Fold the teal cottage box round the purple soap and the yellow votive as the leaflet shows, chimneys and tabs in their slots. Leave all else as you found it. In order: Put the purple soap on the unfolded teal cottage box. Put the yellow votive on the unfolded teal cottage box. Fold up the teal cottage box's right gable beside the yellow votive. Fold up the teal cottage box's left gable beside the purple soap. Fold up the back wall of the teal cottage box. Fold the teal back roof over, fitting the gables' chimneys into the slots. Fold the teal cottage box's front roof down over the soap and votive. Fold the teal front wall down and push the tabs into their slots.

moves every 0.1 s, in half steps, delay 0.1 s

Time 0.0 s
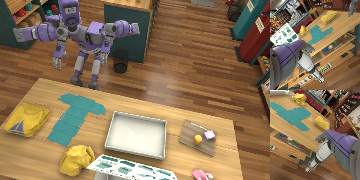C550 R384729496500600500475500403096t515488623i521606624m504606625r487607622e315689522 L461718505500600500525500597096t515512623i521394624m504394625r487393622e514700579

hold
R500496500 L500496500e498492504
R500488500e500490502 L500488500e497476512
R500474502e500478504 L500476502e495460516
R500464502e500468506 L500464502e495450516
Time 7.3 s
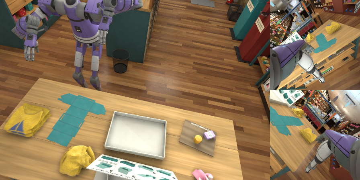C550 R343704484489598483506483402096t515488623i521606624m504606625r487607622e295702550 L461672505500600500525500597096t515512623i521394624m504394625r487393622e514645584

R456544535519536483500
R466534528513528487500
R476526524511522491500
R483518517508516495500
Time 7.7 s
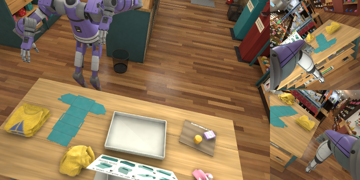C550 R335713492499600497480497402096t515488623i521606624m504606625r487607622e292707558 L461672505500600500525500597096t515512623i521394624m504394625r487393622e514645584

R491508509504508498500
R496502502502502500500
hold
hold
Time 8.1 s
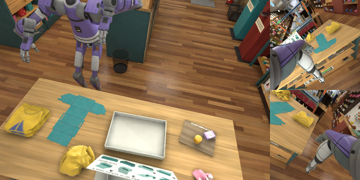C550 R333715494500600500475500403096t515488623i521606624m504606625r487607622e292708559 L461672505500600500525500597096t515512623i521394624m504394625r487393622e514645584

hold
L500502498
L499506492e503506486
L497514486502502498500e506514472
L495520478504504496500e509520457
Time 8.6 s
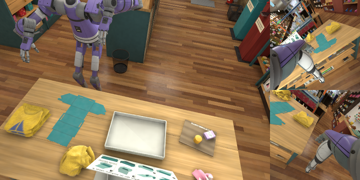C550 R333714494500600500475500403096t515488623i521606624m504606625r487607622e292708559 L461673504500600500525500597096t515512623i521394624m504394625r487393622e515645582

L490528473504504496500e508526447
L486532467502504496500e508534437
L481540461502504496500e505544425
L475544456504504494500e502548416
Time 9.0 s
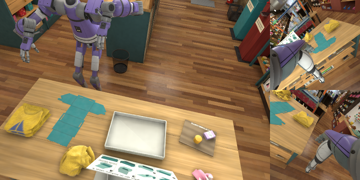C550 R333714494500600500475500403096t515488623i521606624m504606625r487607622e292708559 L459680498503600502528497596096t515512623i521394624m504394625r487393622e516651572

L469548454504504494500e494552412
L459552453502504494500
L453552453500504496500
L443554454e466572408
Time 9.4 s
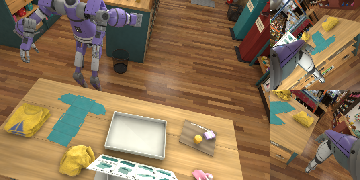C550 R333715494500600500475500403096t515488623i521606624m504606625r487607622e292708559 L453689489507600505530494595096t515512623i521394624m504394625r487393622e515662552

L433556457498502498500
L427552463
L424550469496500500500e439576426
L418546476496498502500e429580431
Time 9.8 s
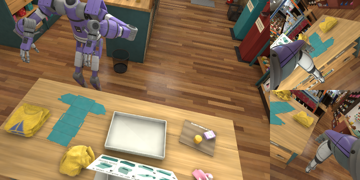C550 R333715494500600500475500403096t515488623i521606624m504606625r487607622e292708559 L438701479508600504532494595096t515512623i521394624m504394625r487393622e506678533

L417542482496496502500e424574439
L417536488496496504500e422566449
L419530494496496504500e423560459
L426524499498496504500e426552469
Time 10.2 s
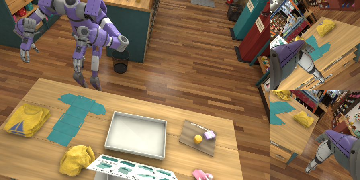C550 R333715494500600500475500403096t515488623i521606624m504606625r487607622e292708559 L420710475505600502529497596096t515512623i521394624m504394625r487393622e490694520

L432520503498496506500e432546477
L442516506498496506500e441538484
L452512507498496504500e451532489
L462506507e461522493
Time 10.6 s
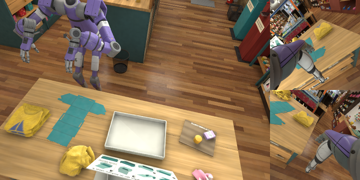C550 R333715494500600500475500403096t515488623i521606624m504606625r487607622e292708559 L406714476501600501526499597096t515512623i521394624m504394625r487393622e476704514

L474504506498498502500e474514496
L488502503e488508499
L496502500
hold
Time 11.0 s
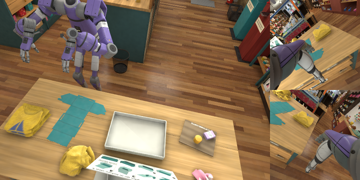C550 R333715494500600500475500403096t515488623i521606624m504606625r487607622e292708559 L401715476500600500525500597096t515512623i521394624m504394625r487393622e469707513

L500500500
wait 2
B500501500
B501503501
B502505502
B503506502
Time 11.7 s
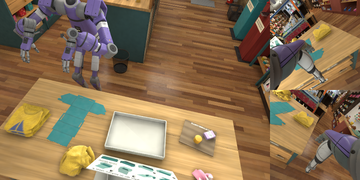C550 R334715493500600500475500403096t515488623i521606624m504606625r487607622e292708559 L402715476500600500525500597096t515512623i521394624m504394625r487393622e470707513

B504508502
B504510503
B505511504
B505513504
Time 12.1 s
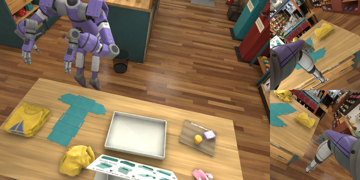C550 R338715490500600500476500403096t515488623i521606624m504606625r487607622e295708556 L406715473500600500524500597096t515512623i521394624m504394625r487393622e473707511

B506515505
B507516506
B508517506
B508519506
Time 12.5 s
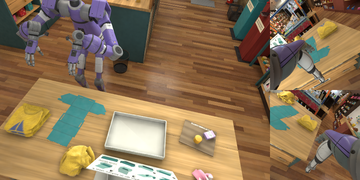C550 R345715485500600500478500403096t515488623i521606624m504606625r487607622e301708550 L414715469500600500522500597096t515512623i521394624m504394625r487393622e480707509

B509521507
B509522507
B510524507
B510525508
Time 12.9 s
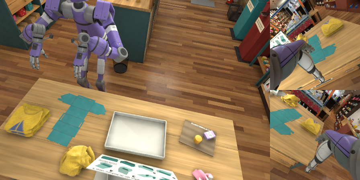C550 R354715479500600500479500402096t515488623i521606624m504606625r487607622e310708543 L423715465500600500521500598096t515512623i521394624m504394625r487393622e489707504

B511527509
B511528509
B512530510
B513531510
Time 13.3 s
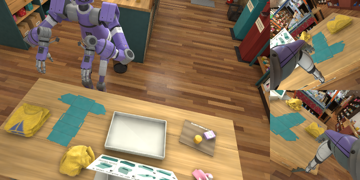C550 R369715470500600500482500402096t515488623i521606624m504606625r487607622e321708533 L438715457500600500518500598096t515512623i521394624m504394625r487393622e501707500

B514531510
B514532511
B514533511
B514535511
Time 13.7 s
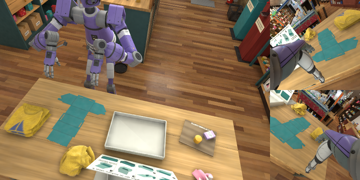C550 R382715461500600500485500401096t515488623i521606624m504606625r487607622e335708522 L452715450500600500515500599096t515512623i521394624m504394625r487393622e516707494

B514536512
B515538513
B516538513
B516538512
